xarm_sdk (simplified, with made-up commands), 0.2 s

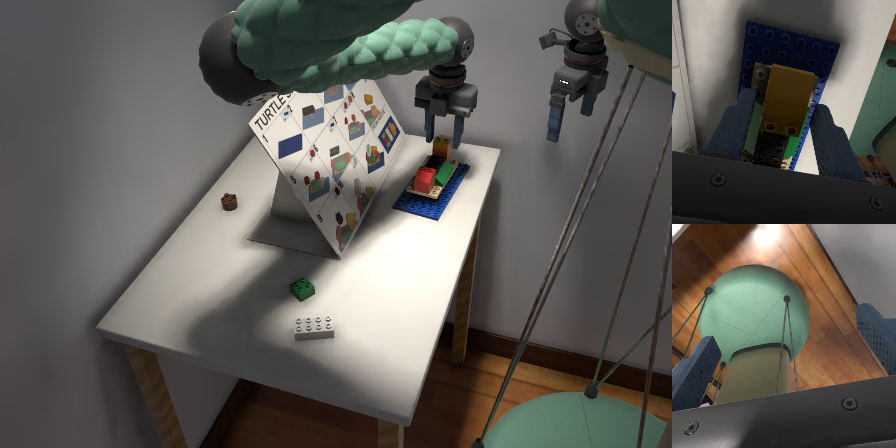R 321 -226 851, 0 0 -100, -1 -100 0, 110. L 523 -106 789, 0 0 -100, -95 -30 0, 45. Base. Camera -155 840 1548, 56 -52 -65, -71 -70 -5
right.set_servo_cartesian([320.9, -225.7, 851.4, -179.8, 0.1, -0.3])
right.set_gripper_position(850)
left.set_servo_cartesian([522.7, -105.8, 788.9, -179.9, 0.2, -72.7])
left.set_gripper_position(350)
base.move(0.0, 0.0, 0.0)

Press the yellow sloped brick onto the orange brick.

right.set_servo_cartesian([320.2, -225.5, 851.5, -179.7, 0.1, -0.3])
left.set_servo_cartesian([522.0, -105.7, 789.3, -179.9, 0.2, -72.7])
base.move(-0.1, 0.1, 0.0)
